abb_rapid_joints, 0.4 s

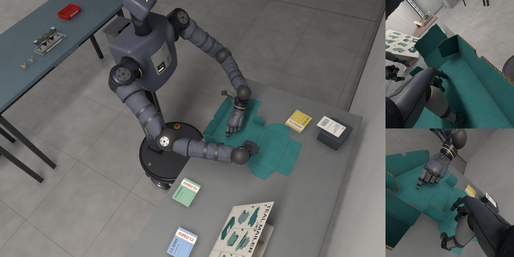R joints 59 20 -47 48 87 -81 -77, 631 -135 82, 0 5 -100, 0 100 5, 41, tips 15 9 117, 15 85 118, 6 43 74, -10 40 66, -21 39 60. L joints 39 22 -54 86 69 -67 -46, 489 11 13, 1 -1 -100, -3 100 -1, 70, tips 15 12 122, 15 -102 124, 6 -44 75, -10 -40 67, -21 -39 59. Torso joints 749. Base. Camera 837 -760 1255, -36 45 -82, 86 51 -10
T_ROB_R: MoveAbsJ [58.9,19.8,-46.6,48.1,86.7,-80.7,-76.6], vmax, fine, tool0;
T_ROB_R: g_MoveTo 40.8;
T_ROB_R: Set_thumb [15.4,8.6,117.1];
T_ROB_R: Set_index [15.2,85.4,118.3];
T_ROB_R: Set_middle [6.3,43.4,74.0];
T_ROB_R: Set_ring [-9.7,40.4,65.9];
T_ROB_R: Set_little [-21.5,39.3,60.0];
T_ROB_L: MoveAbsJ [39.2,21.8,-53.8,85.7,69.0,-67.1,-46.2], vmax, fine, tool0;
T_ROB_L: g_MoveTo 70.3;
T_ROB_L: Set_thumb [15.0,12.4,122.2];
T_ROB_L: Set_index [15.3,-102.1,124.4];
T_ROB_L: Set_middle [6.0,-43.6,74.7];
T_ROB_L: Set_ring [-9.9,-39.9,66.6];
T_ROB_L: Set_little [-21.3,-38.8,59.2];
Set_torso [748.6];
Set_base [0.0,0.0,0.0];

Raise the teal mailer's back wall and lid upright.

T_ROB_R: MoveAbsJ [58.5,18.5,-46.6,44.7,86.4,-79.7,-79.2], vmax, fine, tool0;
T_ROB_R: g_MoveTo 41.0;
T_ROB_R: Set_thumb [15.6,7.8,117.6];
T_ROB_R: Set_index [15.3,85.3,118.3];
T_ROB_R: Set_middle [6.3,43.5,73.8];
T_ROB_R: Set_ring [-9.8,40.7,65.7];
T_ROB_R: Set_little [-20.9,39.1,59.9];
T_ROB_L: MoveAbsJ [38.7,21.5,-54.3,84.2,68.8,-66.7,-47.2], vmax, fine, tool0;
T_ROB_L: g_MoveTo 55.7;
T_ROB_L: Set_thumb [16.9,8.4,123.2];
T_ROB_L: Set_index [17.3,-91.8,127.0];
T_ROB_L: Set_middle [6.0,-43.7,74.9];
T_ROB_L: Set_ring [-9.8,-40.4,66.3];
T_ROB_L: Set_little [-21.1,-38.8,59.0];
Set_torso [747.8];
